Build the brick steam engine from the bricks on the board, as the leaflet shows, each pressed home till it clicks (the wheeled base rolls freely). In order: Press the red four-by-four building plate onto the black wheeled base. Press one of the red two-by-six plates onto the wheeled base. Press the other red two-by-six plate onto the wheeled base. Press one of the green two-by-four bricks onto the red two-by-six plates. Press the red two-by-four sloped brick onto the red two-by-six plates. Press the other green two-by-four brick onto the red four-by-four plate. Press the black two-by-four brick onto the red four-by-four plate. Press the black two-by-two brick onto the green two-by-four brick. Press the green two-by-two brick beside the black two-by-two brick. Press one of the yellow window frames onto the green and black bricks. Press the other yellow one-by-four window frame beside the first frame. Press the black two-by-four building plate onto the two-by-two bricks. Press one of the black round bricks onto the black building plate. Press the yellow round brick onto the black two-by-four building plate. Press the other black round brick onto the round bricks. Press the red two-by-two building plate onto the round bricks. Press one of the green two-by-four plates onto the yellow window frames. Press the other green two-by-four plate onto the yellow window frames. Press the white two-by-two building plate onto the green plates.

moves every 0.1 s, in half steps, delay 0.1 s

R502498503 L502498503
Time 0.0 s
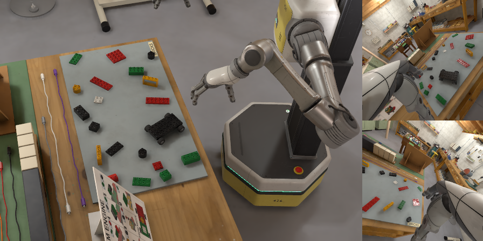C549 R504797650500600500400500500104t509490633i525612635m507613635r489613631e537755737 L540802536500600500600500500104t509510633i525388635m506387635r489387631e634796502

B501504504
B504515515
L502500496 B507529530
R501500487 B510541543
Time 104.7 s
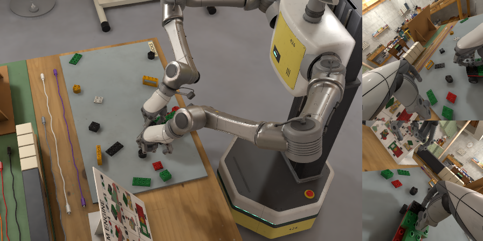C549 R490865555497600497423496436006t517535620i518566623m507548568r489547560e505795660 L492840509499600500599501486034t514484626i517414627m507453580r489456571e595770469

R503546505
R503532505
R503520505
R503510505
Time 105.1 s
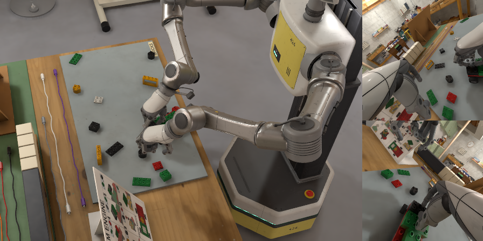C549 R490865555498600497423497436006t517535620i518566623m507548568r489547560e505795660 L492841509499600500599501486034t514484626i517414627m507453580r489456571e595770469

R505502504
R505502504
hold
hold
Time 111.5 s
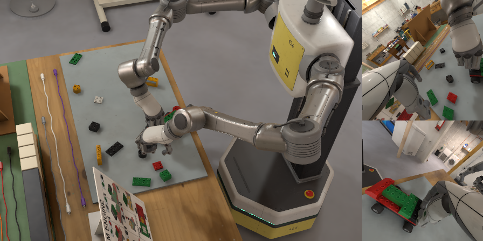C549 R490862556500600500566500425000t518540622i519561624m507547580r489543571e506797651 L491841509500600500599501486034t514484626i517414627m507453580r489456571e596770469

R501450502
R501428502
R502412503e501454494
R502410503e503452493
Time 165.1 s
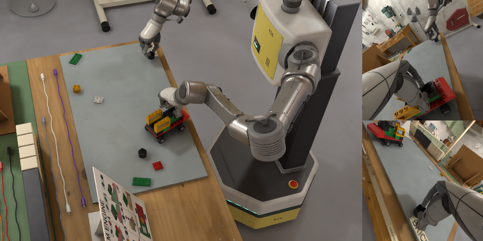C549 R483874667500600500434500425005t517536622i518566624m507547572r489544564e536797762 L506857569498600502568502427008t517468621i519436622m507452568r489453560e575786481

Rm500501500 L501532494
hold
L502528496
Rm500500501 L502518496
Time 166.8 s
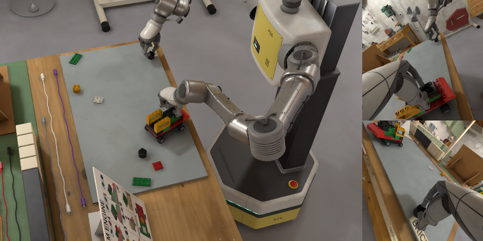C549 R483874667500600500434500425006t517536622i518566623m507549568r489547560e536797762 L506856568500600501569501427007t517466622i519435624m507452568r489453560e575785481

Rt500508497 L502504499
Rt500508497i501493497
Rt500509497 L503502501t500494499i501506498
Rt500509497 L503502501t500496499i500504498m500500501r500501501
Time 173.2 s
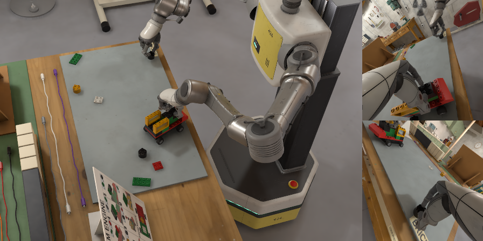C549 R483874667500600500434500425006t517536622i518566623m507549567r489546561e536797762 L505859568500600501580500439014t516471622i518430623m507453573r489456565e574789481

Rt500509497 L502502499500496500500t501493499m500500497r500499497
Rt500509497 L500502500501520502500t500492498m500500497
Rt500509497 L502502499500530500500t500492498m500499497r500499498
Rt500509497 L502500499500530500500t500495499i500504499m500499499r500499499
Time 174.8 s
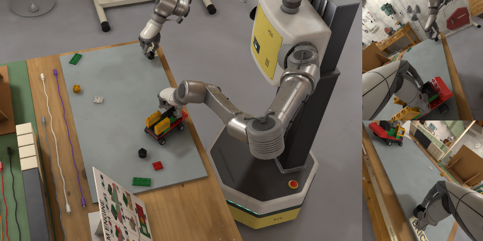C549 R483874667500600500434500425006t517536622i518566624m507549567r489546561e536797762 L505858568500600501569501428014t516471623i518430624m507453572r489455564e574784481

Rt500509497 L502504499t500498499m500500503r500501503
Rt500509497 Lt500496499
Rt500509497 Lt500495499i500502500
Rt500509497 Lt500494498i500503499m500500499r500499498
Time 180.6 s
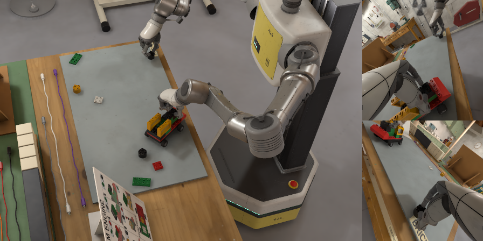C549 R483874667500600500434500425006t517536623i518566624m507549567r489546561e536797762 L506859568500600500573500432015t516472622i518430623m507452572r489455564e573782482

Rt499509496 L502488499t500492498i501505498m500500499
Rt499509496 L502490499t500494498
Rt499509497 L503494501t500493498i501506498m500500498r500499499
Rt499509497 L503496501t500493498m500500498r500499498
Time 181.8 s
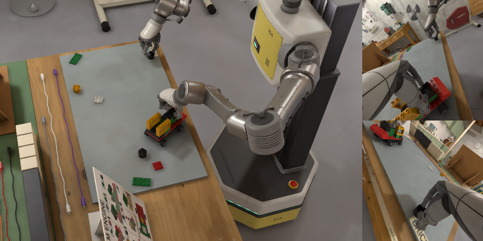C549 R483874667500600500434500425006t517536623i518566624m507549567r489546561e536797762 L505858568500600500569500428015t516472623i518431623m507452571r489455563e573780482

Rt499509497 Lt500492498i500504500m500500501
Rt499509497 Lt501489497i501506499m500500498r500499499
Rt499509496 Lt501489497m500500497r500499498
Rt499509496 Lt501490498i501505499r500499498
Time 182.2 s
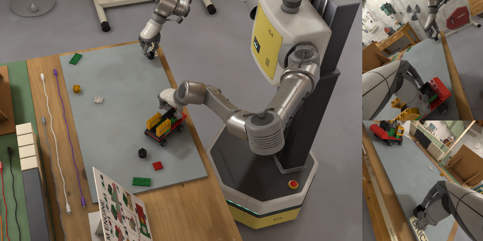C549 R483874667500600500434500425006t517536623i518566624m507549567r489546561e536797762 L506858568500600501569500428015t516473623i518431623m507452570r489454563e573780482

Rt499509497 L500502500498508497500t500491498i500504499m500499498r500499498
Rt499508497 L498504501487526487500t500492497i500503499
Rt499508497 L498504504482542483500t500493498
Rt499507497i501494497 L499502503488548489500t500492497i500503500m500500501r500500501
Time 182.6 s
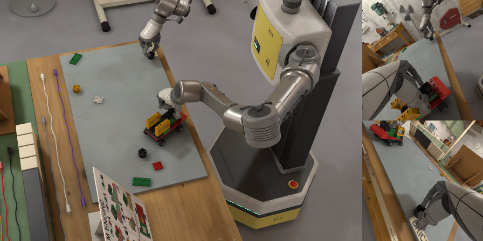C549 R483874667500600500434500425006t517536622i518566624m507549567r489546561e536797762 L505859568506600493556491418016t516473623i518431622m507451568r489453561e567771488

Rt499508497i501493497 L503500501499532498500t500492498m500501502r500501502
Rt499509497 L504502495511496510500t500492497i500502501
Rt499509497 L506502494516466514500t500492497m500501502r500501502
Rt499509497 L508502497513456509500t500492497m500500502
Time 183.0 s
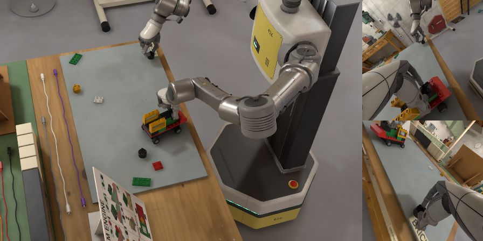C549 R483874667500600500434500425006t517535622i518566623m507549567r489546561e536797762 L505859568502600497551496414015t516472622i518431623m507452570r489454563e567770488

Rt499509497 L507502500509454506500t500493498
Rt499508497i501494498 L504502500515452512500t500493498i501505499
Rt499508497i501493498 L506502498518450517500t500493499m500500499r500500499
Rt499509497 L504502500512450511500t500494499
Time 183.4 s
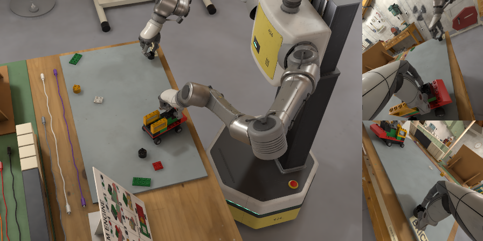C549 R483874667500600500434500425006t517536622i518566623m507549567r489546561e536797762 L505859568495600505577507436014t516471621i518429624m507452572r489455564e575784481

Rt499509497 L501502502503466501500t500494499i501507497
Rt499507497i501494497 L498502504491502489500t500495500i501506498
Rt499508497i502493497 L498502504486532485500t499495500
Rt499508497i501494497 L498502501489544490500t500494499
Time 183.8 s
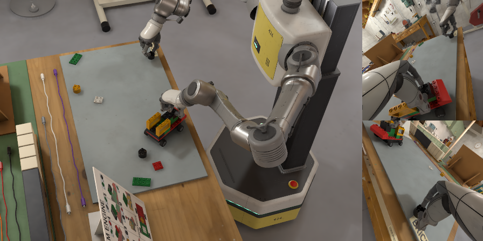C549 R483874667500600500434500425006t517535622i518566623m507549567r489546561e536797762 L506859568498600502581503442014t516471622i518430624m507452571r489455563e574787481

Rt499507498i501495499 L500498500496540498500t500494499r500500501
Rt499508497i501494498 L502492499500522500500t500494499i500504499
Rt499509497 L502488499t500494499
Rt499509497i501493498 L500488500t500495499r500500499
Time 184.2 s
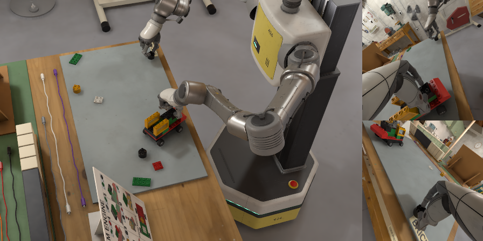C549 R483874667500600500434500425006t517535622i519566624m507549567r489546561e536797762 L506858568500600501569501428014t516471622i518430624m507452571r489455563e573781482

Rt499509497 L500490500t500496499i500503499
Rt499509497 Lt500497499i500502499m500500501r500500501
Rt499509496i501493497 Lm500500503r500501503
Rt499509496 Lt500498499i500501499m500500504r500501503
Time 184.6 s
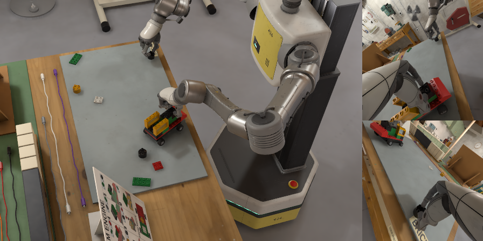C549 R483874667500600500434500425006t517535622i519566624m507549567r489546561e536797762 L505857568500600501569501428014t516471623i518430624m507452571r489455564e573779482

Rt499509496 Lr500501503
R503492501t499509497 L503498501t500499500i500501500m500500501r500500501
R502472499t499509497 Lt500499500i500501500m500500498r500500499
R498446489t499506498i501495498 L503494501t500501500i500499500r500499498
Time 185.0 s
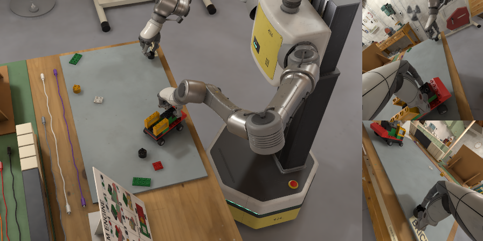C549 R483873667500600500434500425006t517536622i518566624m507549567r489546561e536796762 L505857568500600501569501428013t516471623i518430624m507452575r489456567e573779482

R490426466t499506498 L503492498t499504500i499495500m500500502r500500501
R487424435500502500500t499506498m500500501 L502484496t499507500i499492500m500501505r500501504
R493444400500504500500t499506498i501496498 L498472494t499505500m500500505r500501505
R501466376500504500500t499505499i500497499m500500502r500500501 L489462483t500502500m500500504
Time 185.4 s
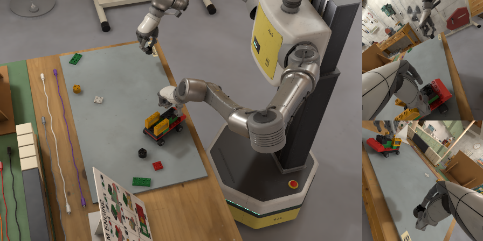C549 R480858654500600500432500426006t517536622i519566624m507549568r489546561e527796756 L505853568500600501569501428022t515476623i517423624m507453578r489456569e574777482

R514478363501504502500t499505498i500496498m500499502r500499501 L470462457500496500500r500500502
R527482361501504502500t499506498i501495498e395562385 L453470431500490500500e515458505
R540484362500504500500t499506498i501494498m500500499e404550374 L442482414500488500500e511472502
R550484370500504500500t499507498i501493497r500501499e418542370 L438494407500486500500
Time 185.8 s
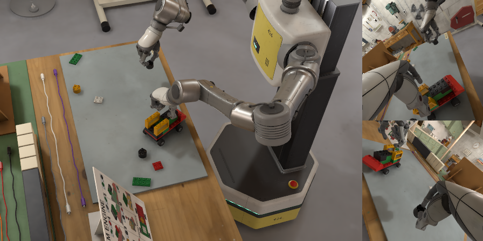C549 R484855628501600500430501428005t517536622i518567624m507548570r489546562e510807739 L497848557500600501572501431022t515476623i517422624m507453580r489456571e577770483

R559484378499504503500t499508497i501492496e431534364 L433502403497484499500
R564484385499504503500t499508497 L437518410497484499500
R561484392500504500500t499508497m500500499 L449544428498484501500
R554486392500504500500t499508498 L464566447498486501500
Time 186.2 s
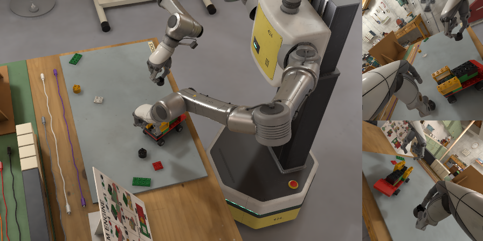C549 R496851603500600500428500431005t517536622i518567624m507548568r489547561e495814710 L484850538501600501579500439022t515476623i517422624m507453580r489456571e577770483

R542486387498504501500t499508497 L482574471497492502500
R532486391t499508497e488494370 L496566491497496502500
R526490404500502500500t499508497 L501548502
R522496427t499508497r500500499 L502528503
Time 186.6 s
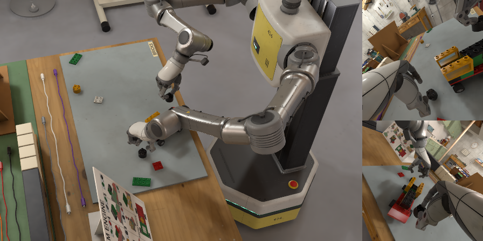C549 R504849579500600501426500433005t517536622i518567624m507548568r489547561e490815681 L480865532500600500583500444022t515476623i517422624m507453580r489456571e573778483

R513506454t499508497 L503512505
R506512477t499508497
R505508492t499507498i501493498
Rt499504498i501496498
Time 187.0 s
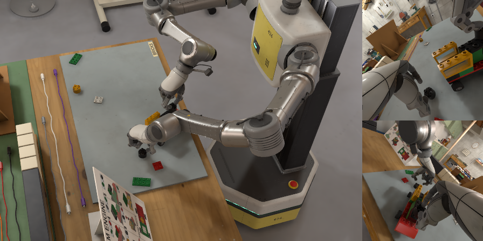C549 R507851569500600501426501433005t517536622i518567624m507548568r489547560e490815667 L480867532500600500583500444022t515476623i517422624m507453580r489456571e573781482

Rt499504499i501496499m500500502r500499502 L501500502
R499498503t499504499m500500503r500499503
Rt499504499
Rt499504498m500499502r500499502
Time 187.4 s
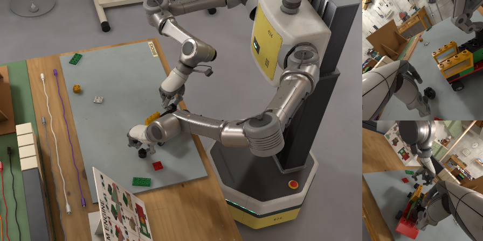C549 R507851569500600500426500433005t517536622i519566624m507548570r489546562e490816667 L480868532500600500583500444022t515476623i517422624m507453580r489456571e573781482

R500498504t499504498 L502496506
Rt499504498m500500501
Rt499504499m500500501
Rt499504499
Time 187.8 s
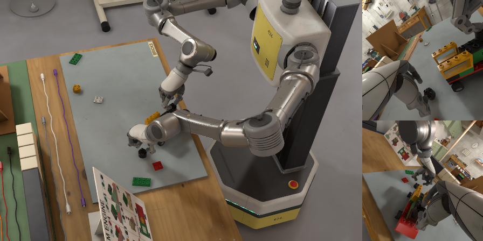C549 R507851569500600500426500433005t517536622i519566624m507548572r489545564e490816667 L480867532500600500583500444022t515476623i517422624m507453580r489456571e573781482

Rt499504499
Rt499504499
R500498504497498502500t499504499
R500500507496494505500t499504499
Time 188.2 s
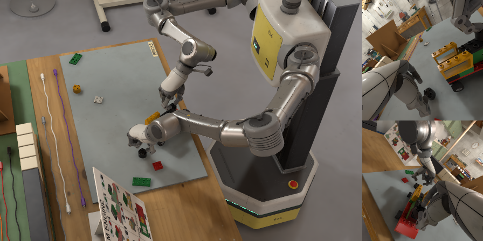C549 R507851569500600500426500433005t517536622i519566624m507547572r489545564e490816667 L480867532500600500583500444022t515476623i517422624m507453580r489456571e573781482

R500504507499494506500t499504499
R502504503t499504499
R504504502t499504499
R502504503t499504499
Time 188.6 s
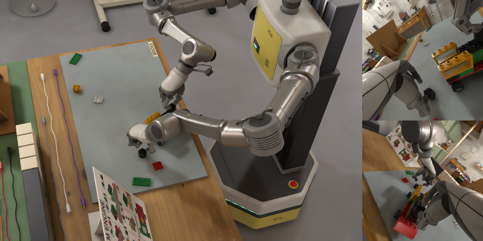C549 R506852570497600499428497431005t517536622i519566624m507547572r489545564e490816669 L480867532500600500583500444022t515476623i517422624m507453580r489456571e573781482

Rt499504499
Rt499504498i501496498
Rt499504498
R501500502t499505498i501495497m500500499r500501499
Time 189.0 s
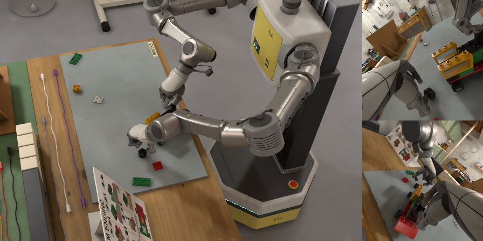C549 R506852570497600499428497431005t517536622i519566624m507547572r489545564e490817669 L480867532500600500583500444022t515476623i517422624m507453580r489456571e573781482

Rt499506498i501494497m500501498
Rt499506498m500501497r500501498
R501500502t499504499i500496499
R501508502t499503499m500500501r499500500
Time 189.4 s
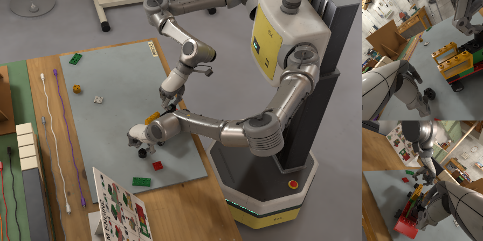C549 R506852570497600499428497431006t517536622i519567624m507548570r489546562e490817669 L480867532500600500583500444022t515476623i517422624m507453580r489456571e573781482

R502516503t499504499r500499502
R502522503t499505499
R499524503t499506499i501495499r501500500
R499524503t501507499i501494498m500500499r500501498
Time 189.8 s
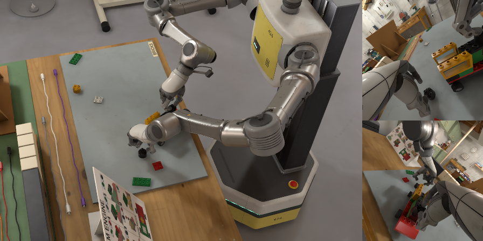C549 R506853570497600498428496431006t517535621i518567623m507548571r489545563e491818670 L480867532500600500583500444022t515476623i517422624m507453580r489456571e572781483

R500520504m500500498
R502510503t501508499i501492498r499501498
R502498503t500508499m500500498
R501496502
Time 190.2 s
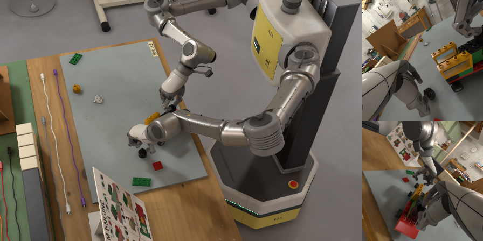C549 R506853570497600499428497431006t517535622i518567623m507548569r489546561e491818670 L480868532500600500583500444022t515476623i517422624m507453580r489456571e572781483

R499498503500500500500
hold
hold
R502498503
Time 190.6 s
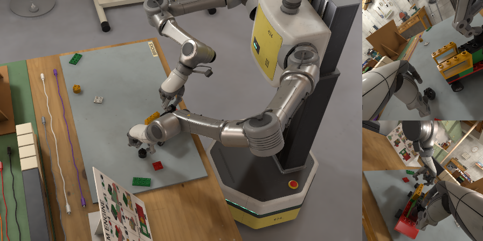C549 R506853570497600499428497430005t517536622i518566624m507548568r489547560e491818670 L480867532500600500583500444022t515476623i517422624m507453580r489456571e573781482

hold
hold
hold
Rt500507497i501493497
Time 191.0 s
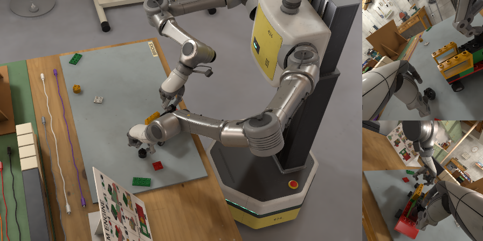C549 R506853570497600499428497430005t517536623i518566624m507548568r489547560e491818669 L480867532500600500583500444022t515476623i517422624m507453580r489456571e573781482

R501496502t500503499i500497499
R501492502t500499500i500501500
R499488503
R489480509500502500500t500499500i500501500e495482510
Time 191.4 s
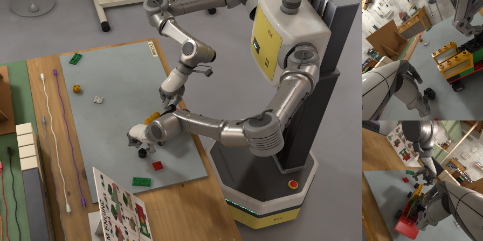C549 R506852570497600499428497430006t517535622i518567624m507548568r489547560e491818669 L480867532500600500583500444022t515476623i517422624m507453580r489456571e573781482

R472476516500504500500t500497500i500503500m500499504r500499503 Le493496504
R442486528500510500500t499494500i499506500m500499507r500499506
R415502541500518500500t499491500i499509500m500498508
R395514551500526500500t499492500i499507500m500500507r500499506
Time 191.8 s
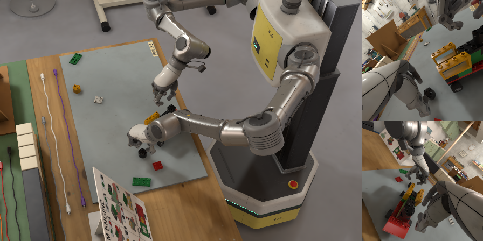C549 R497849574497600499424498434012t516531622i518571624m507547573r489545565e490814674 L480867532500600500583500444022t515476623i517422624m507453580r489456571e572780483

R389518553500530500500m500500505r501498505
R389520553500534500500e502500544
R388518551500538500500i500501500
R386520552500540500500r500500501
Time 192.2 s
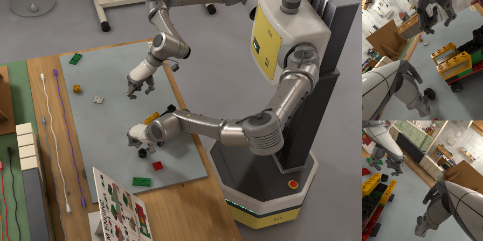C549 R473854585498600500411499454021t515524622i517577624m507547580r489544571e490815685 L480867532500600500583500444022t515476623i517422624m507453580r489456571e572780483

R387520554500540500500
R387520554498542501500
R386520552498542501500
R386520552501540502500e500502488
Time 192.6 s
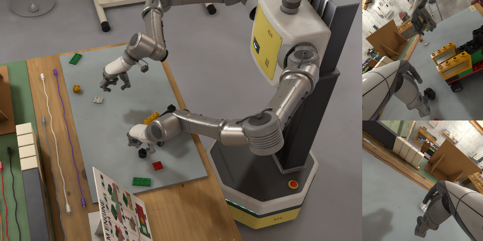C549 R448858596500600500402500482022t515524622i517578624m507547580r489544571e490816688 L480867532500600500583500444022t515476623i517422624m507453580r489456571e572780483

R388520551501536502500e497496481
R389518550499534503500e497500473
R396518548499530503500e497502466
R410516541499522503500e498500468
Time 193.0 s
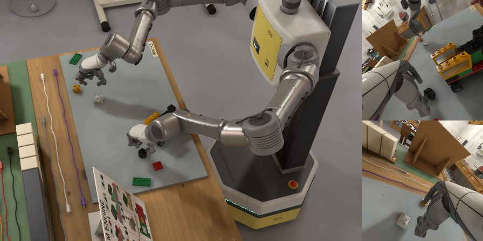C549 R424863606501600500400501508022t515524622i517578624m507547580r489544571e490816685 L480867532500600500583500444022t515476623i517422624m507453580r489456571e573780483

R426516536499516503500
R450516525499510503500
R471514514499506503500
R487508506
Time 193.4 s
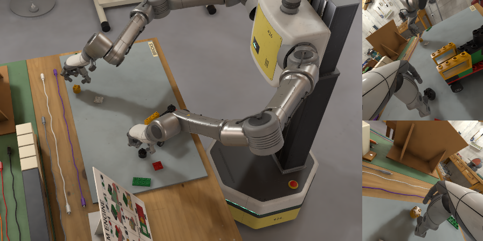C549 R409867613501600500402501519022t515524622i517578624m507547580r489544571e490816680 L480867532500600500583500444022t515476623i517422624m507453580r489456571e573780483

hold
hold
hold
hold
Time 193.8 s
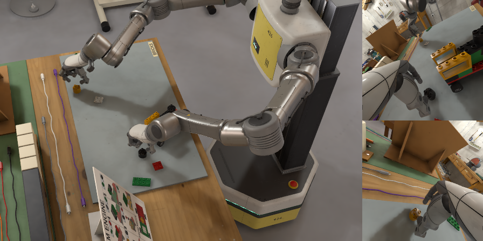C549 R409868613500600500402500520022t515524622i517578624m507547580r489544571e490817679 L480867532500600500583500444022t515476623i517422624m507453580r489456571e573780483

hold
R503498501
R504498500
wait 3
R503510501t500504500i500496500
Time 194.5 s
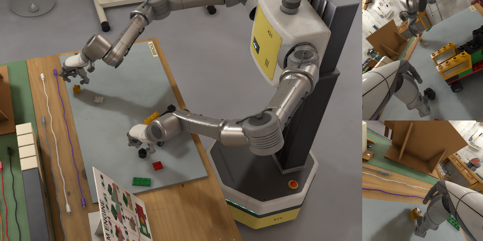C549 R409868613500600500402500519022t515524622i517578624m507547580r489544571e490817679 L480867532500600500583500444022t515476623i517422624m507453580r489456571e573780483

R503522501t501505500i501495500
R504526502t501505500i501495500
R502520503t501505500i501495500
R502512503t501505500i500495500
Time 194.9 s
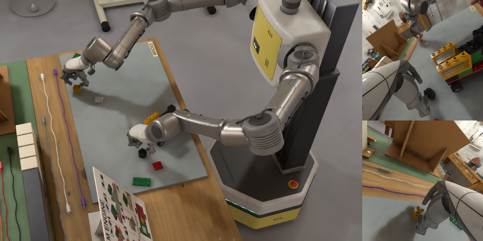C549 R409872613500600500402500519015t516529622i518573624m507547580r489544571e490819679 L480867532500600500583500444022t515476623i517422624m507453580r489456571e573780483

R501506502t501505500i500495500
R501504502t501505500i500495500
Rt501505500i501495500
Rt500501500i501495500
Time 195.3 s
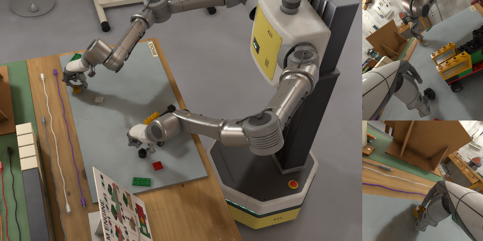C549 R409874613500600500402500519005t517535623i518566624m507547580r489544571e491820678 L480867532500600500583500444022t515476623i517422624m507453580r489456571e573780483

Rt500503499i500498499
Rt501506498i501496498m500500498r500500498
Rt501509496i501493496m500500496r500500497
R502496503t501509497r500500497
